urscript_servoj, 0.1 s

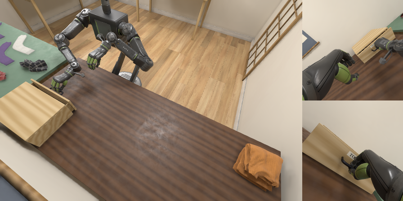R joints 73 12 -95 77 -10 -67 96, 680 4 68, 70 -4 -71, 71 3 70, 0, tips 15 41 123, 21 50 124, 3 49 124, -12 54 121, -28 52 109. L joints 54 55 -28 138 47 -88 47, 458 205 235, 41 -7 -91, -89 17 -42, 34, tips 15 -22 124, 21 -71 125, 4 -72 125, -12 -71 121, -27 -74 109. Torso joints 314. Base. Camera 903 868 886, -51 -24 -83, -49 87 5
servoj([1.2742, 0.2054, -1.6530, 1.3451, -0.1795, -1.1710, 1.6771]) # right
rq_move(255) # right
set_thumb([0.015, 0.041, 0.123]) # right
set_index([0.021, 0.050, 0.124]) # right
set_middle([0.003, 0.049, 0.124]) # right
set_ring([-0.012, 0.054, 0.121]) # right
set_little([-0.028, 0.052, 0.109]) # right
servoj([0.9509, 0.9588, -0.4893, 2.4016, 0.8220, -1.5360, 0.8163]) # left
rq_move(164) # left
set_thumb([0.015, -0.022, 0.124]) # left
set_index([0.021, -0.071, 0.125]) # left
set_middle([0.004, -0.072, 0.125]) # left
set_ring([-0.012, -0.071, 0.121]) # left
set_little([-0.027, -0.074, 0.109]) # left
set_torso([0.314])
set_base([0.000, 0.000, 0.0000])

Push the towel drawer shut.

servoj([1.2756, 0.2027, -1.6439, 1.3273, -0.1797, -1.1508, 1.6877]) # right
rq_move(254) # right
set_thumb([0.021, 0.079, 0.100]) # right
set_index([0.019, 0.032, 0.114]) # right
set_middle([0.005, 0.042, 0.119]) # right
set_ring([-0.012, 0.051, 0.119]) # right
set_little([-0.026, 0.049, 0.108]) # right
